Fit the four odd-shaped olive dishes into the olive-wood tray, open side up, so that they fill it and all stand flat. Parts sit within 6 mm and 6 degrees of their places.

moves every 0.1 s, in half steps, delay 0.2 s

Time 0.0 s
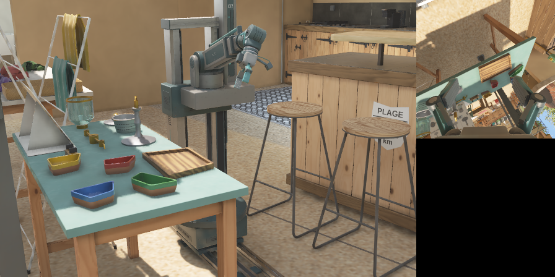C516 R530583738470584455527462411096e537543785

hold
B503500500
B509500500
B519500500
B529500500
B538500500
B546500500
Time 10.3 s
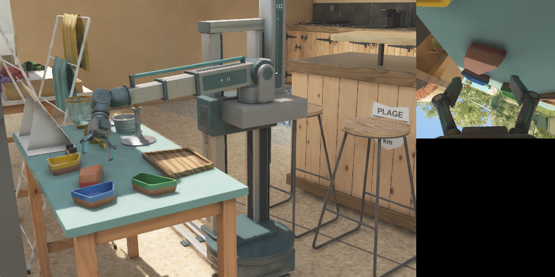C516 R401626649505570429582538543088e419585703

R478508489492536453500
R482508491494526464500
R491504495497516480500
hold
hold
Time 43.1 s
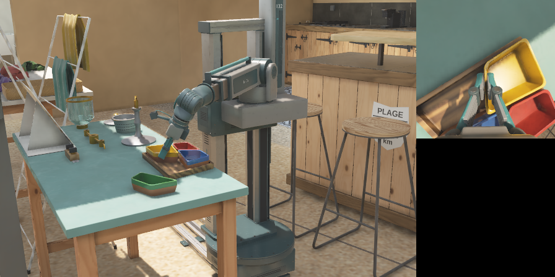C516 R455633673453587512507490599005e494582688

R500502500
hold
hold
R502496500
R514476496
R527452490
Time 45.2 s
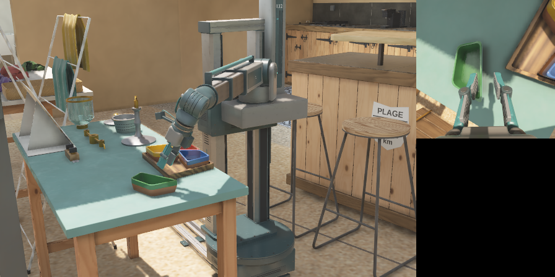C516 R463623618456587521554507584031e496573630

R500500500
hold
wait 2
R489518506
R480538511
R472554515500500498500
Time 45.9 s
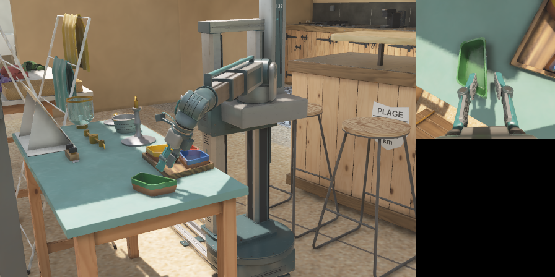C516 R463623615456588521555508583034e496574627

R472556515
R478544512
R485530508
R492516503
hold
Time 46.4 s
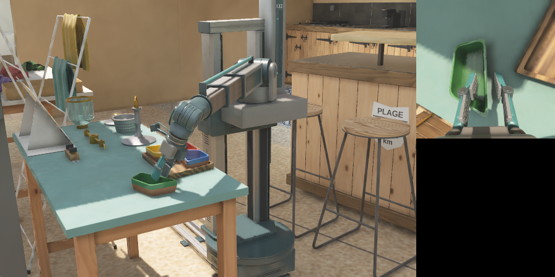C516 R458633618457588521555507583034e491582629

hold
R500500500500500500466
hold
hold
hold
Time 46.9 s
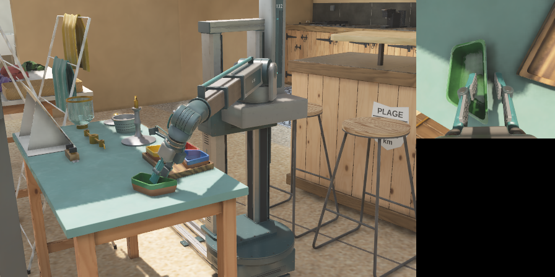C516 R457635618457588521555507583034e490584630

hold
hold
hold
hold
hold
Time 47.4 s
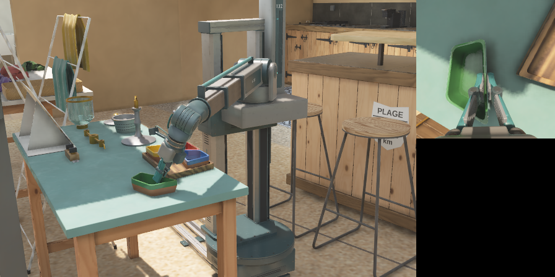C516 R457635618457588521555507583005e490584630

hold
R500476500
R500450502500498500500
R499424508500486502500
R499414516500468502500
R498426527500448502500
R497450533500434500500
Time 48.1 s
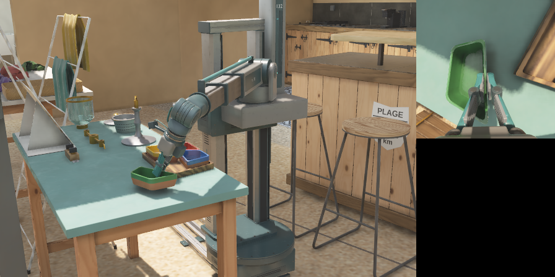C516 R457628619457588520553507584005e491578631

R498472537500426500500
R498486537500422500500
R498490537500422500500
R498494537500422502500
R498496537500422502500
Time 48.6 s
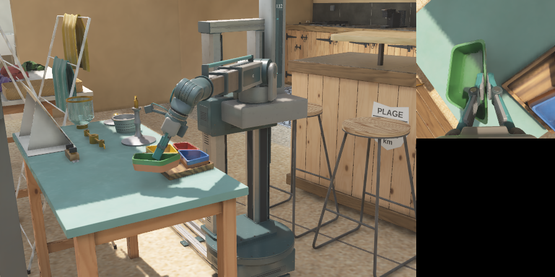C516 R456618625453588498508507599005e493569650

R500498536498422500500
R500498538500422500500
R498500539500422500500
R500500538500420500500
R500500538500420500500
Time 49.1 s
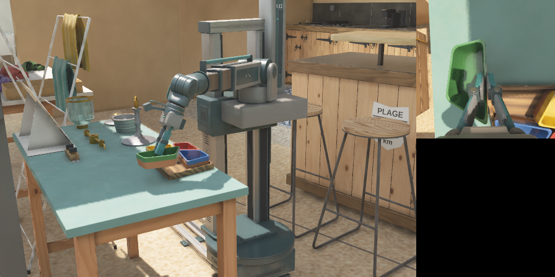C516 R456617634462588471450507586005e489568672

R500498538500422500500
R500498538500422500500
R500498540500422500500
R500500540498420500500
R500502540498420500500
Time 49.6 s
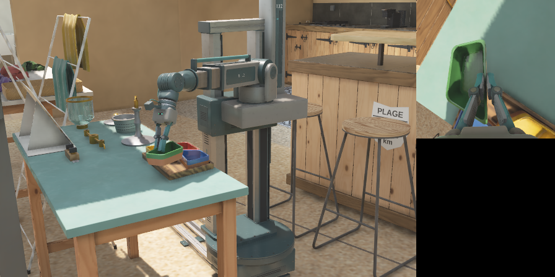C516 R456617642486588455410507543005e479568688

R500502540500422500500
R500504540500424500500
R500508538500428500500
R501512530500442500500
R500514522500458500500
